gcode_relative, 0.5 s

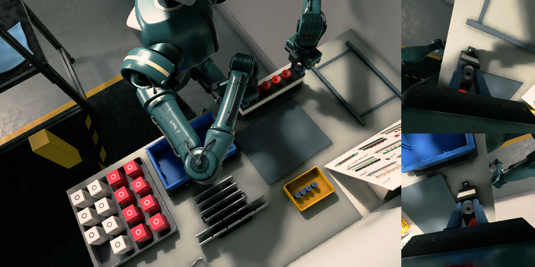R 296 -100 108, 0 0 -100, -79 61 0, 25. L 423 83 110, 0 0 -100, 88 -47 0, 27. Base. Camera 479 -546 1028, -26 28 -92, 89 43 -13

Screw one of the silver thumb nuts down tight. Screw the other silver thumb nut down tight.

T1 G91 G1 X-0.3 Y-0.1 Z0.0 A-0.6 B0.2 C-55.9 S0.0
T2 G91 G1 X0.3 Y0.3 Z-0.2 A-0.1 B0.3 C-56.0 S0.0
